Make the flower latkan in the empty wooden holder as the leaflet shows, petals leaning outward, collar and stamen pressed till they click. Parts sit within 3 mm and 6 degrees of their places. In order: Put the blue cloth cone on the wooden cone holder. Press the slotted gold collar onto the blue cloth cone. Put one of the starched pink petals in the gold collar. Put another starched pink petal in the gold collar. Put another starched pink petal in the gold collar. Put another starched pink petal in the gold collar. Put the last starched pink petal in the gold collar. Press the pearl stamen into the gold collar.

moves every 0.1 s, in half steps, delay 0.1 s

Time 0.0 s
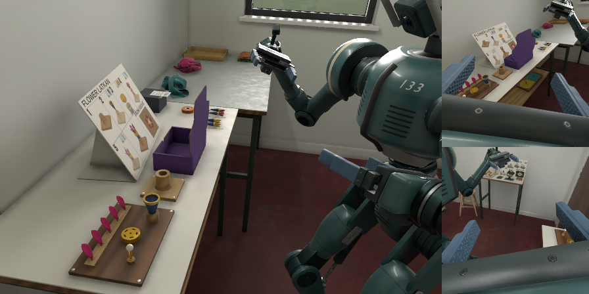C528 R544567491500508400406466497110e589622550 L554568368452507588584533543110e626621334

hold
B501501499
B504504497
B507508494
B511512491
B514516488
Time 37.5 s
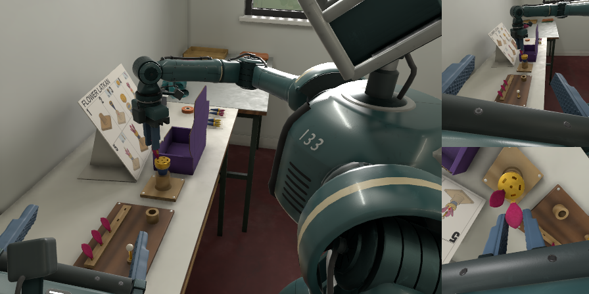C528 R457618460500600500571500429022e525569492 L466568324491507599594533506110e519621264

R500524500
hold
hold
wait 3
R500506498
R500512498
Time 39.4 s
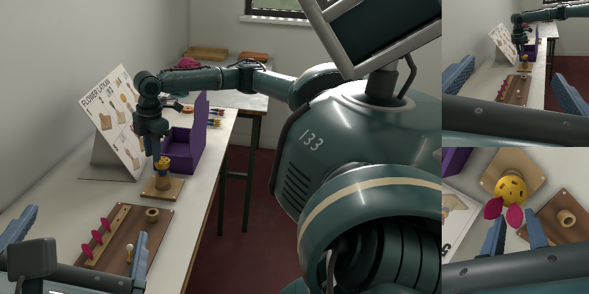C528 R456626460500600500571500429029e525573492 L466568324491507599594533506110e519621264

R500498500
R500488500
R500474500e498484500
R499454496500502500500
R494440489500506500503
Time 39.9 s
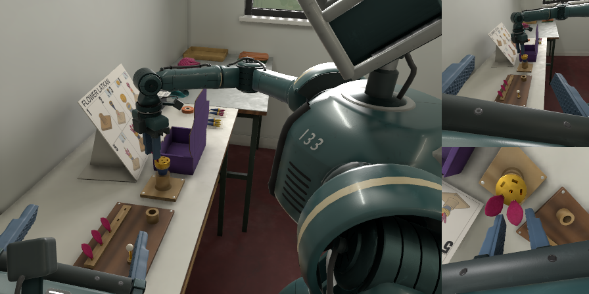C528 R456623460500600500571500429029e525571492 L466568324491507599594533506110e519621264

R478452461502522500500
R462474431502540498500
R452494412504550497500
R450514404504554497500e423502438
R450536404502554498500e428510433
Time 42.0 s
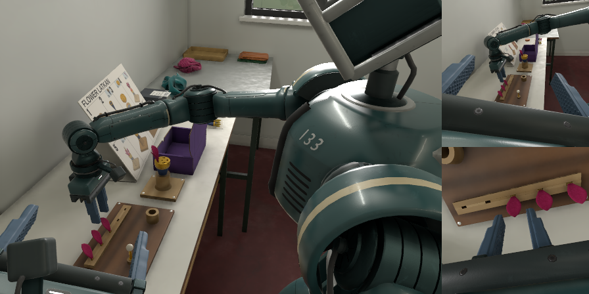C528 R432641411507600499484500401032e491581453 L466568324491507599594533506110e519621264

R502526502
R502524500
R502520500
R502516500
hold
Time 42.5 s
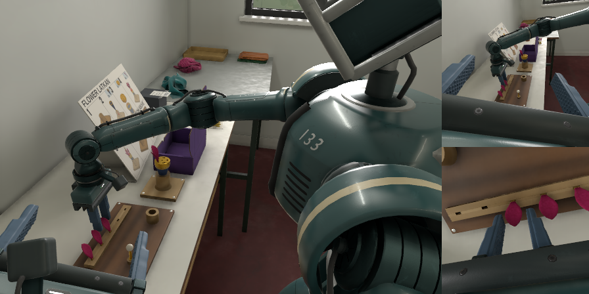C528 R433647411507600499484500401032e492583453 L466568324491507599594533506110e519621264

R500502500
R500500500500500500468
hold
hold
hold
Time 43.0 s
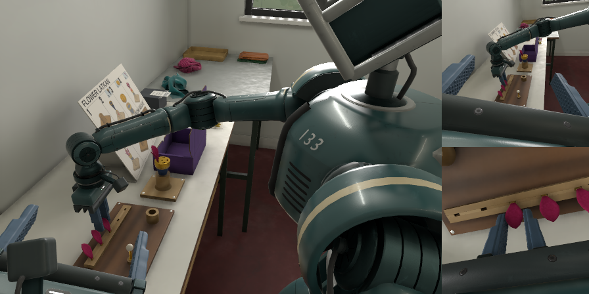C528 R433648411507600499484500401023e492584453 L466568324491507599594533506110e519621264

hold
hold
R498488500
R498474500
R498460502500502502500
R501452506500504502500
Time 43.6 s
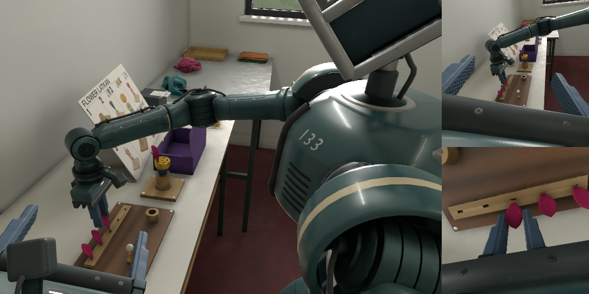C528 R433644411507600499484500401022e492583453 L466568324491507599594533506110e519621264

R506446517500512500500e505472524
R514440530500522500500e511468537
R524432545500536500500e523468553
R532422558500546502500
R536422568500552502500
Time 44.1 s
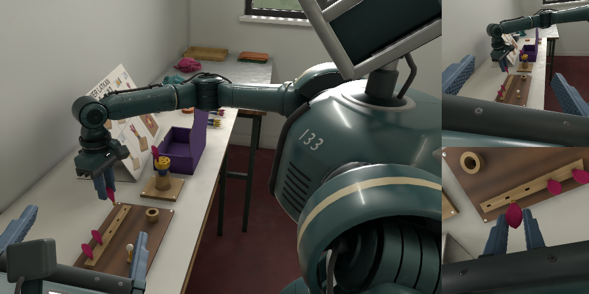C528 R437627420505600498463500407022e495575462 L466568324491507599594533506110e519621264

R541428575502556502500
R543446581502560500500
R546462586502566500500
R551480594504572501500
R554492600504574501500e577494560
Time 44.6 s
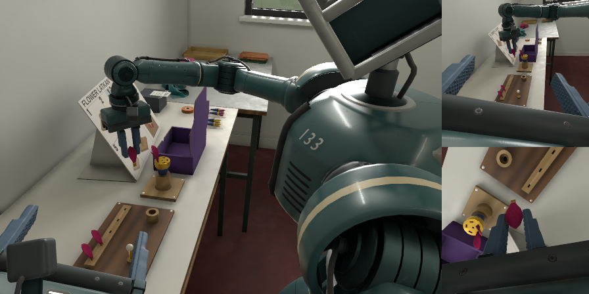C528 R448612442502600497418500443022e509570481 L466568324491507599594533506110e519621264

R552498598504574499500e580492554
R549500592504570499500
R543504577504560499500
R535506564502548502500
R522516541502530502500
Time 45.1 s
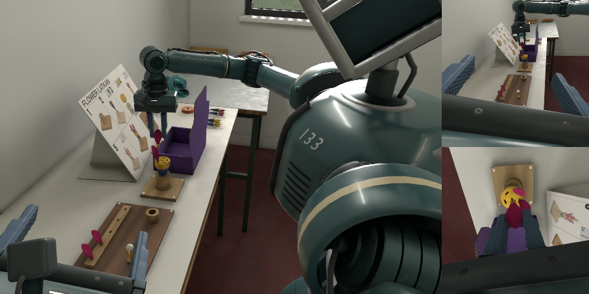C528 R461612467500600499400500504022e529568494 L466568324491507599594533506110e519621264

R511528523502516500500
R504538512502508500500
R501542504
R500532500
R500520500
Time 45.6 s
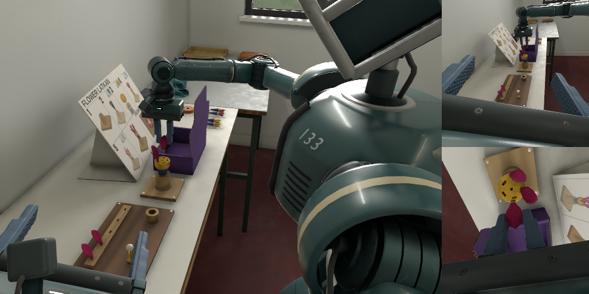C528 R463620472500600500401500516022e534571497 L466568324491507599594533506110e519621264

R500510500
hold
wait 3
R500504502
R500510502
R500512502
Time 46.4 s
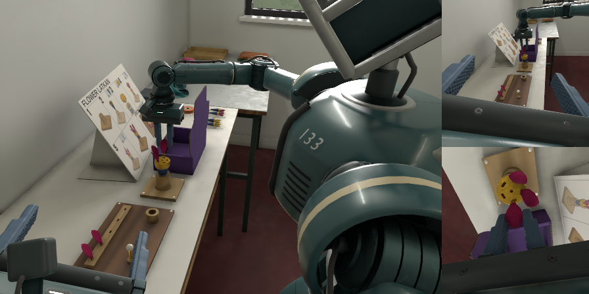C528 R463623472500600500401500516022e535572497 L466568324491507599594533506110e519621264

R500510502
R500506500
hold
hold
R500504500
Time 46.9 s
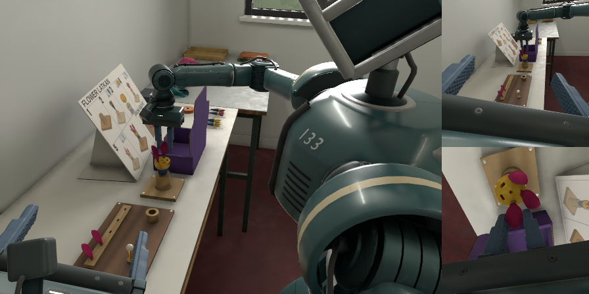C528 R463625473500600500401500516022e535572497 L466568324491507599594533506110e519621264

R500510500500500500510
R500508500500500500507
hold
hold
R500498500
R500488500
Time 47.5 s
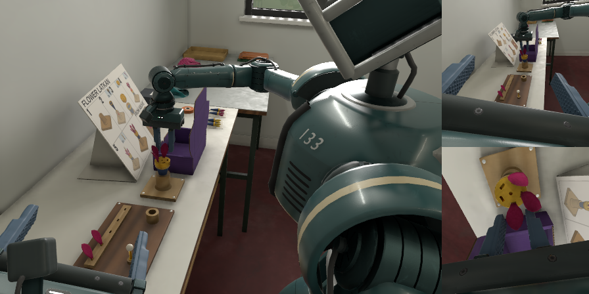C528 R463626472500600500401500516029e535573497 L466568324491507599594533506110e519621264

R500474500
R498454498500498500500
R494442489498494500503
R483454462498478498500e466480489
R467472434498458498500e449490479
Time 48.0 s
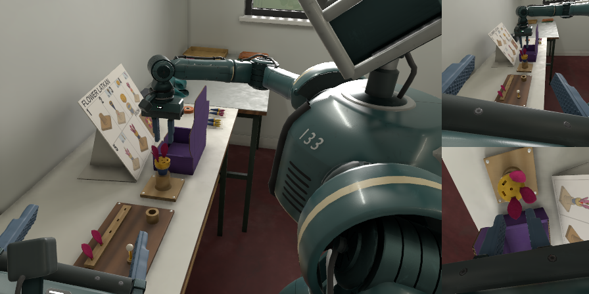C528 R462617472499600500401499514032e534570496 L466568324491507599594533506110e519621264

R455486411498444498500e435500469
R452498398498436498500e421502456
R451508396496436499500
R452516398496436499500
R452528402498438498500
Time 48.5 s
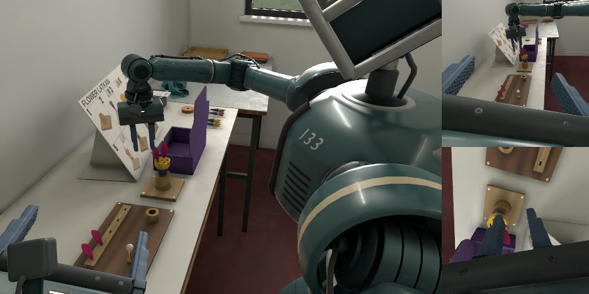C528 R452614447502600498407501462032e515570486 L466568324491507599594533506110e519621264

R454540403498440498500
R454546403498440498500
R455548407498440498500e443514423
R457548409496440499500e449510420
R460546413498444498500
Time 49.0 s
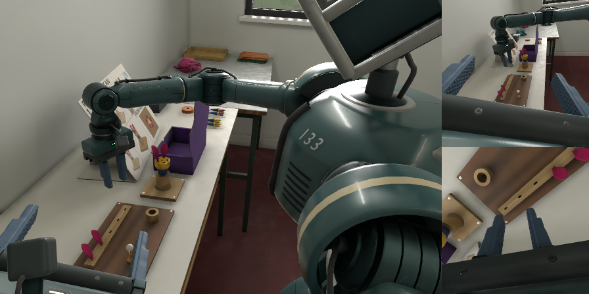C528 R440624420505600498444501417032e497574466 L466568324491507599594533506110e519621264

R463544424498452500500
R469542438498460500500
R481540462498476500500
R491536481500488500500
R497528492
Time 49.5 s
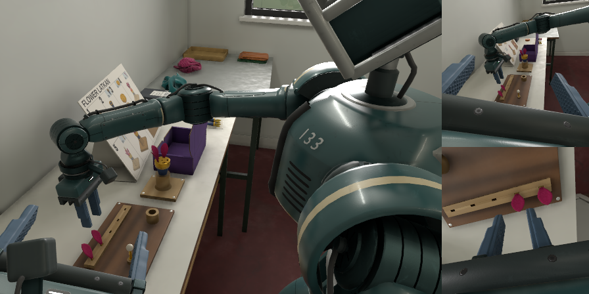C528 R431636401507600499482500402032e488578446 L466568324491507599594533506110e519621264

R498518498500498502500
R498508500
hold
hold
hold
hold
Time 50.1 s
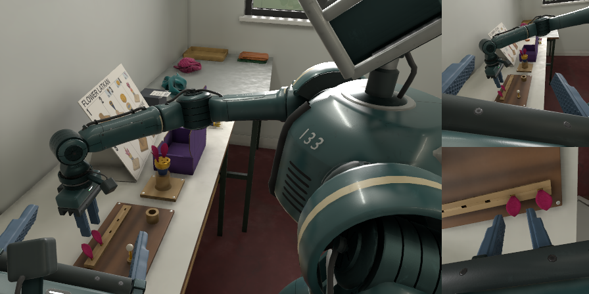C528 R431641400507600499485500401032e488580444 L466568324491507599594533506110e519621264

R502512500
R502522502
R502526502
R502524500
R502520500
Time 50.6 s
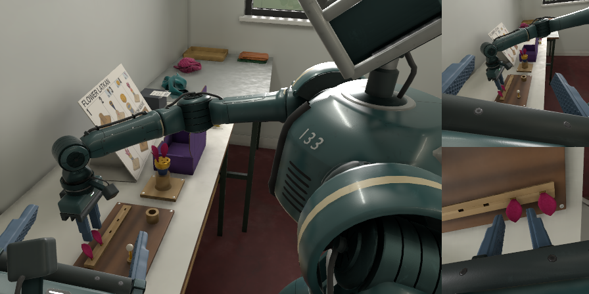C528 R431645400507600499484500401032e489582444 L466568324491507599594533506110e519621264

R502516500
hold
hold
R500500500500500500468
hold
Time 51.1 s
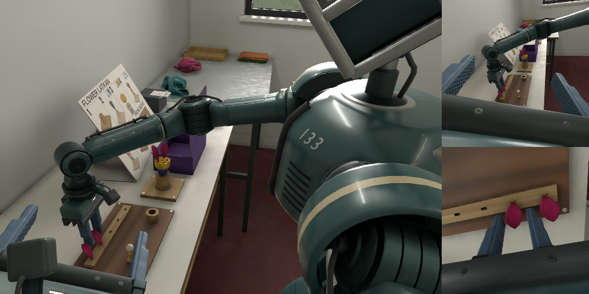C528 R431648400507600499485500401032e489584444 L466568324491507599594533506110e519621264

hold
hold
hold
hold
R500488500
R498474500
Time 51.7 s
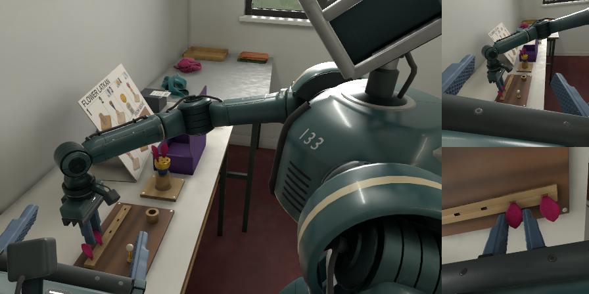C528 R431648400507600499485500401022e489584444 L466568324491507599594533506110e519621264

R498460502500498500500
R501452506500494500500e498470514
R509444519500482500500
R519438532498466498500
R529428547498448498500
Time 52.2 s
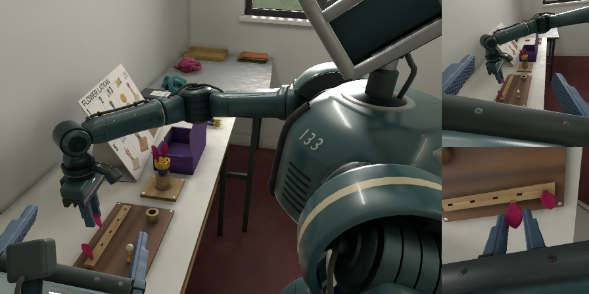C528 R433635403506600500495500400022e489578448 L466568324491507599594533506110e519621264

R537418562498434500500
R540420567498428500500
R542430569498426500500
R542446571498424500500e541470565
R544464573498422498500e549476566
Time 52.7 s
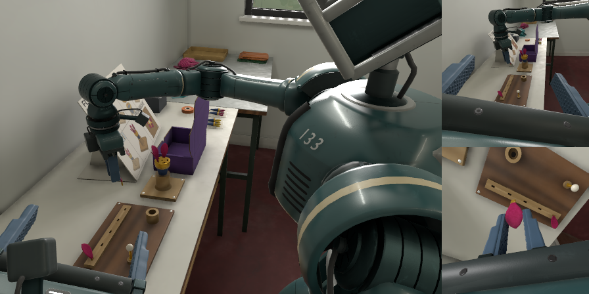C528 R443615420503600502557500418022e497569466 L466568324491507599594533506110e519621264

R546482572498420498500
R544496573498420498500
R545500575498420498500
R547502574496418499500
R544500571496420499500
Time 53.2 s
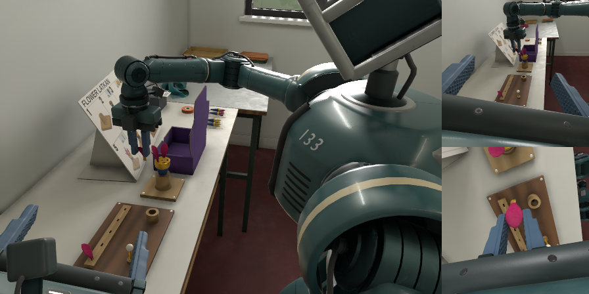C528 R455611441501600502598499480022e512567484 L466568324491507599594533506110e519621264

R541500565496426499500
R536502558498436500500
R529506547498448500500
R519516532498464500500e530500514
R511528519500480500500e521502509
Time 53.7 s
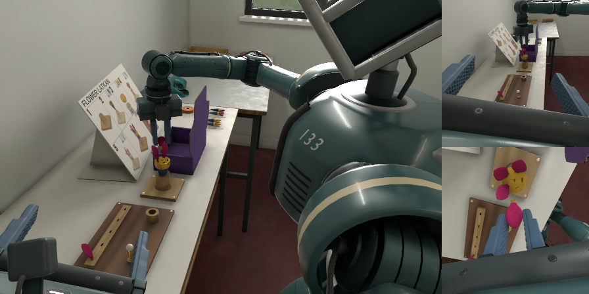C528 R464612457500600500592500540022e528568494 L466568324491507599594533506110e519621264

R505538507500492500500e511504505
R502542502e504508501
R500532500500498500500e504512501
R500520500
R500510500
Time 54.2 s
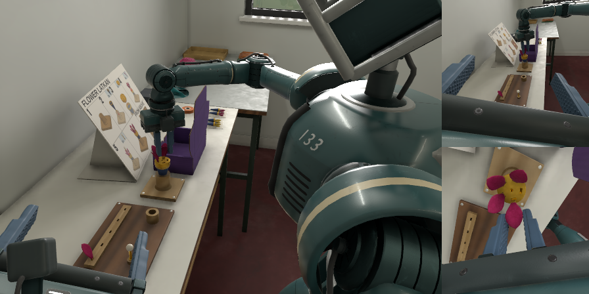C528 R465622459500600500589500546022e531569496 L466568324491507599594533506110e519621264

hold
hold
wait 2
R500504498
R500508498
R500510498
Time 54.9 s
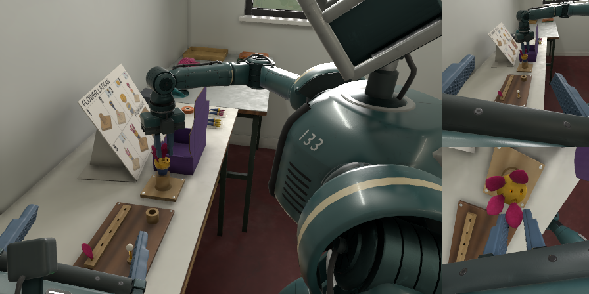C528 R465623459500600500589500546022e531570495 L466568324491507599594533506110e519621264

R500510500
R500506500
hold
hold
R500506500
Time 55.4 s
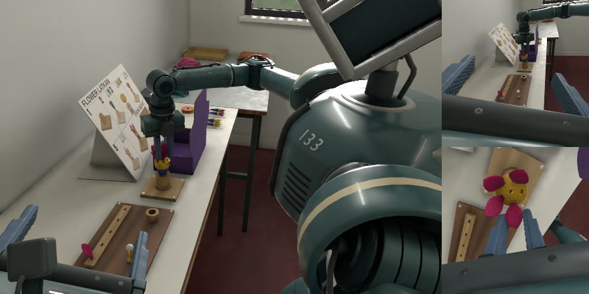C528 R465625458500600500589500546022e531571495 L466568324491507599594533506110e519621264

R500510500500500500510
R500508500500500500507
hold
hold
R500498500
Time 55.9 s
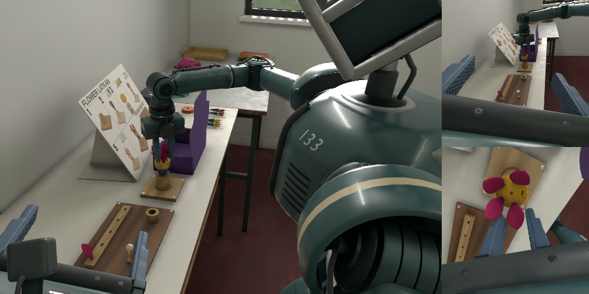C528 R465626458500600500589500546029e531571495 L466568324491507599594533506110e519621264

R500486500
R500470500500502500503
R497452496500504500500
R492442487500510500500
R479454463502534500500
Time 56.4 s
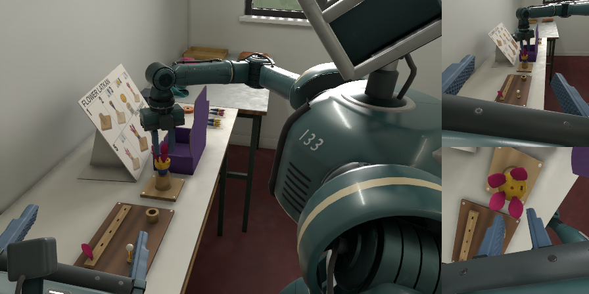C528 R465618458500600500590500544032e531569495 L466568324491507599594533506110e519621264

R465474436504558499500
R454490417504574499500e426494458
R449498410504582501500e420492448
R449506410504584501500 Le500500500
R451514410504584501500
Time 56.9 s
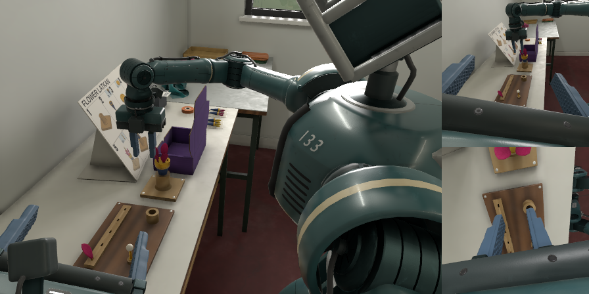C528 R454613438501600502599499483032e514567486 L466568324491507599594533506110e518621264

R451526408504586501500
R451538408502586500500
R449544410502584500500
R451548410502584500500
R452548412502584502500
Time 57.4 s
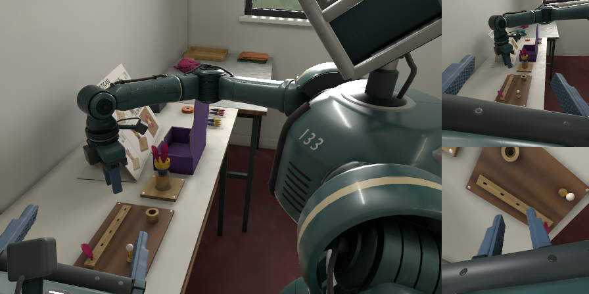C528 R441622412505600502555499416032e495570464 L466568324491507599594533506110e519621264

R454548414502580502500
R457546421502572500500
R463542434500560500500
R476540459500540502500
R487540478500522502500
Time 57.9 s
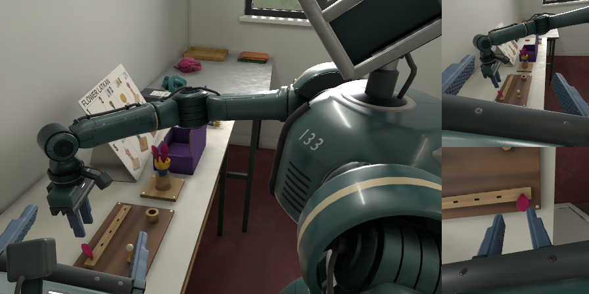C528 R430635390508600499491500400032e486577438 L466568324491507599594533506110e519621264

R493532493500510502500
R498522498
R498510502
hold
R500500500
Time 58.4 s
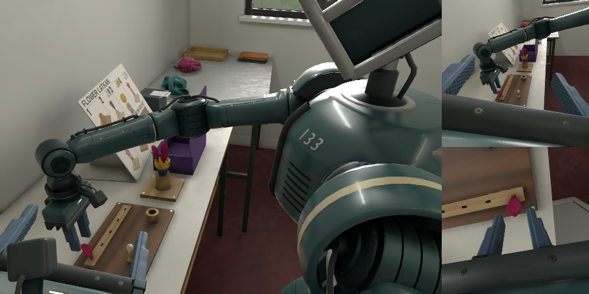C528 R429641389507600499484500401032e486581433 L466568324491507599594533506110e519621264

hold
hold
R502510500
R502520500
R502526500
R502524500
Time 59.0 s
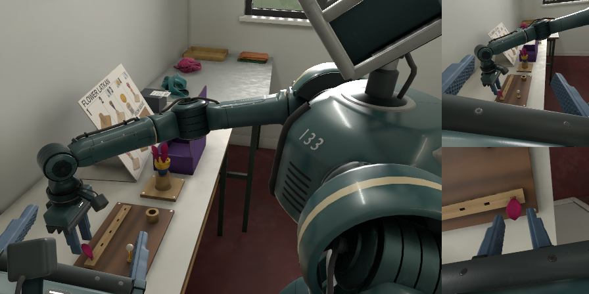C528 R429644388507600499484500401032e486582433 L466568324491507599594533506110e519621264

R502520500
R502516500e500500500
hold
R500502500
hold
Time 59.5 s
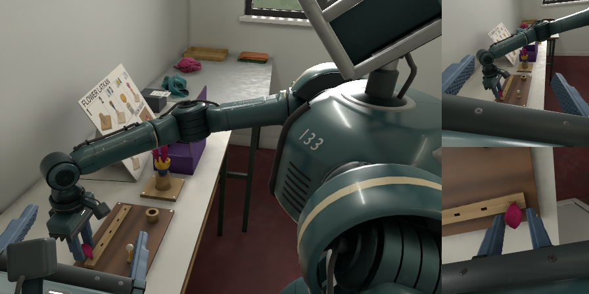C528 R430648388507600499484500401032e487583433 L466568324491507599594533506110e519621264

R500500500500500500468
hold
hold
hold
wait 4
R498488500
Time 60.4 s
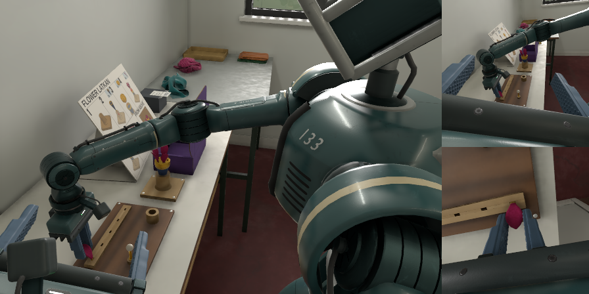C528 R430648388507600499484500401022e487583433 L466568324491507599594533506110e519621264

R498472500
R498458502500498500500
R501452508500492500500
R509448521500474500500
R519448534498454498500
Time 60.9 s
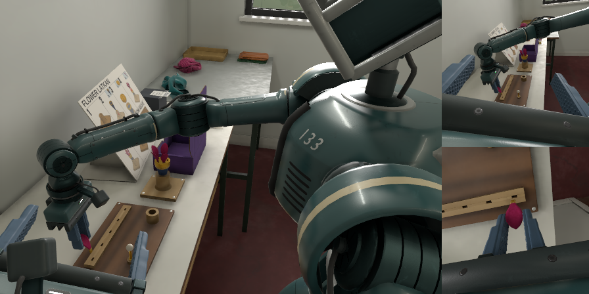C528 R430640389506600499487500401022e486580435 L466568324491507599594533506110e519621264

R527442551498436498500
R533436562498422500500e519466578
R535436566500416500500e523460576
R535438566500416498500
R535442566500416498500
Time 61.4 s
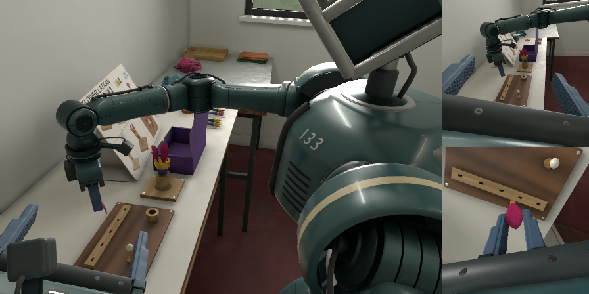C528 R437623404504600502548500412022e490571454 L466568324491507599594533506110e519621264

R535452566498416498500
R535466566498416498500
R533478564498416498500
R535490564498416498500
R535498566498414498500e550492558
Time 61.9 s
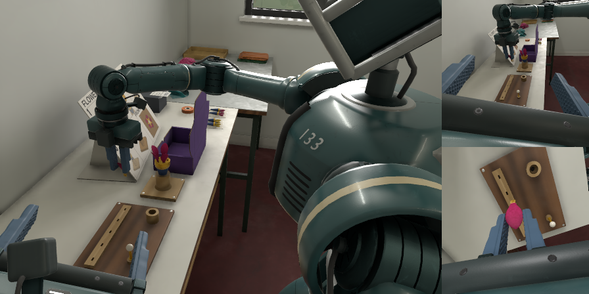C528 R446611422501600503597500475022e500567472 L466568324491507599594533506110e519621264

R535500564498414498500
R535500564497416496500
R535500564497416496500
R535502564498414498500
R537500564498414498500
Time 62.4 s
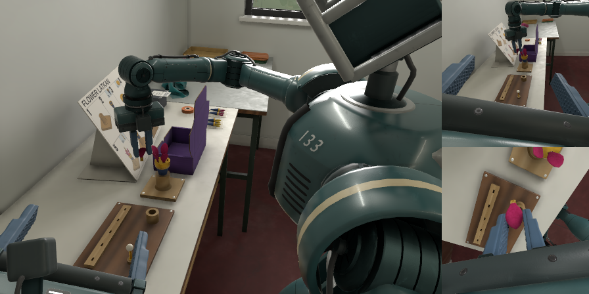C528 R455611440499600502585500553022e515566486 L466568324491507599594533506110e518621264

R537500566497414496500
R535500564499416496500e557492531
R534500560500420498500
R532500554498428498500
R527504547498440498500
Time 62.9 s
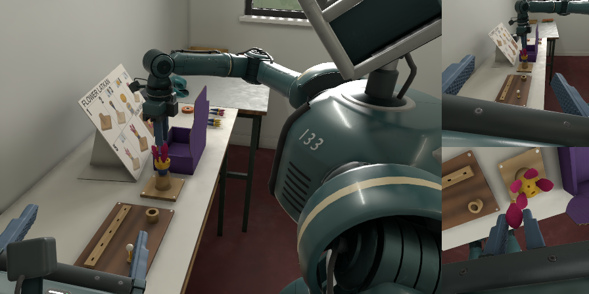C528 R465611458499600501520500598022e531566495 L466568324491507599594533506110e519621264

R517514532500458498500
R510528517500474498500
R505540507500488500500
R501542504
R500534502
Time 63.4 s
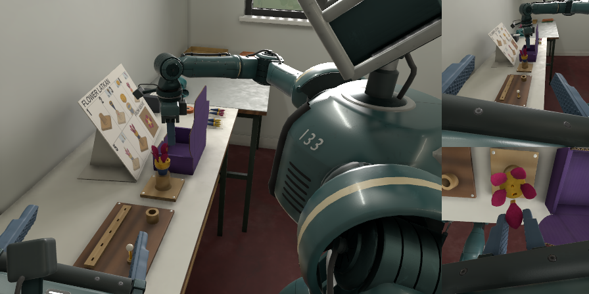C528 R469617466500600500485500599022e538568498 L466568324491507599594533506110e519621264

R500522500500500500500
R500510500
R500504500
hold
hold
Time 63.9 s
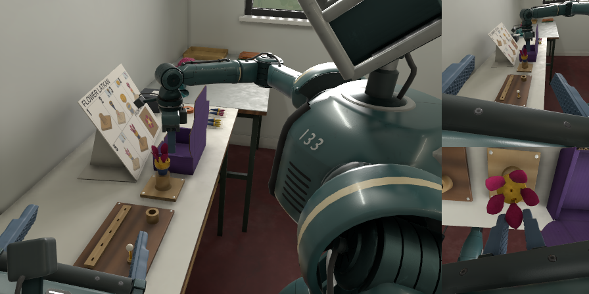C528 R469622466500600500485500599022e538569498 L466568324491507599594533506110e519621264

hold
R500504502
R498508502
R498510502
R500510500
hold
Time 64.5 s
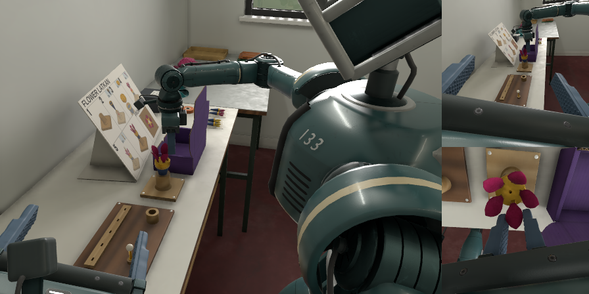C528 R469624467500600500485500599022e538570498 L466568324491507599594533506110e519621264

hold
hold
R500506500
R500510500500500500510
R500508500500500500507
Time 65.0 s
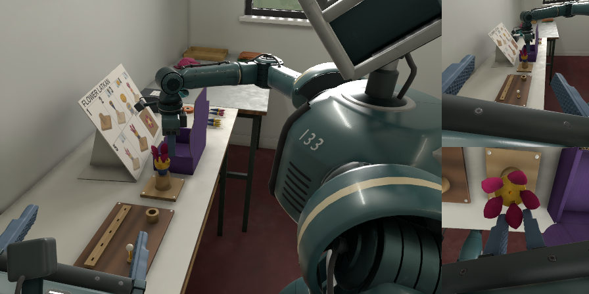C528 R469625466500600500485500599022e538570498 L466568324491507599594533506110e519621264

hold
hold
R500498500
R500486500
R500472498
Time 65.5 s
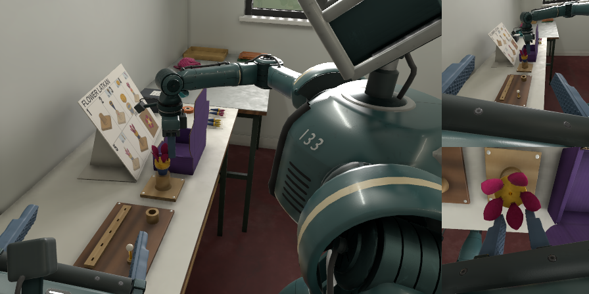C528 R469626466500600500485500599029e538570498 L466568324491507599594533506110e519621264

R499456494500504500500
R496446484500514500500
R490458459500538500500e473486492
R485480433502562500500e458488486
R483492418502574500500
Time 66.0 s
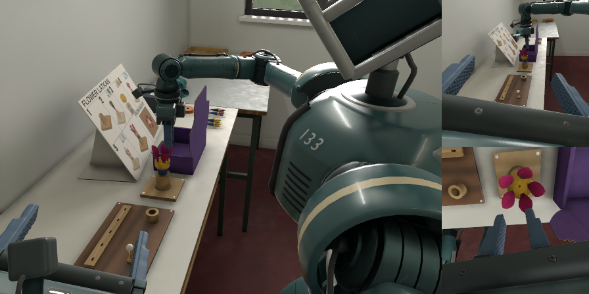C528 R468615460500600500506500600029e535567497 L466568324491507599594533506110e519621264

R482496412500580500500
R482500412500584502500
R482506412502584502500
R482514412502584502500
R481522410500586502500
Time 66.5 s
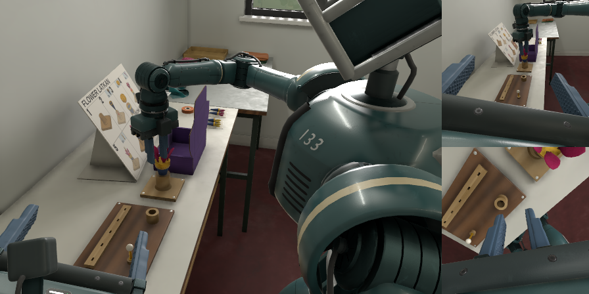C528 R464615435500600501574500568029e519568489 L466568324491507599594533506110e519621264

R482530412500584502500e443510453
R482536412500584502500
R480538412500582502500
R482540412500584502500
R482536414500582502500
